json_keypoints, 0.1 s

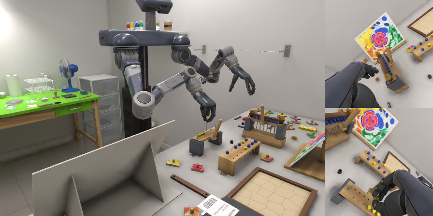R 431 -4 151, 0 0 -100, 100 1 0, 3, tips 15 38 124, 23 56 125, 6 56 125, -11 42 56, -22 42 51. L 462 270 249, 0 0 -100, -100 0 0, 96, tips 15 12 123, 21 -106 124, 4 -106 125, -13 -107 122, -28 -104 102. Base. Camera 958 -848 509, -67 68 -29, 71 70 -1
{"right": {"points": [430.7, -3.2, 271.4, 419.4, -3.7, 151.4, 442.2, -3.4, 151.5], "thumb": [15.0, 37.8, 123.5], "index": [23.4, 55.6, 125.0], "middle": [6.3, 55.8, 125.1], "ring": [-10.5, 42.5, 56.2], "little": [-21.9, 42.0, 51.1]}, "left": {"points": [462.1, 270.7, 369.4, 404.0, 270.2, 249.4, 520.0, 270.2, 249.3], "thumb": [15.1, 12.0, 123.1], "index": [21.1, -105.7, 124.2], "middle": [4.0, -106.2, 125.3], "ring": [-12.5, -106.9, 121.5], "little": [-28.1, -104.4, 102.2]}, "base": [0.0, 0.0, 0.000]}

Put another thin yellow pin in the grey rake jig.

{"right": {"points": [431.3, -3.3, 265.9, 421.5, -3.8, 145.9, 441.5, -3.6, 145.9], "thumb": [14.0, 46.8, 120.5], "index": [22.3, 50.8, 123.3], "middle": [5.3, 49.8, 122.1], "ring": [-10.6, 42.2, 56.4], "little": [-21.5, 42.0, 51.1]}, "left": {"points": [461.9, 271.1, 369.3, 403.9, 270.6, 249.3, 519.9, 270.6, 249.3]}, "base": [0.0, -0.1, 0.000]}
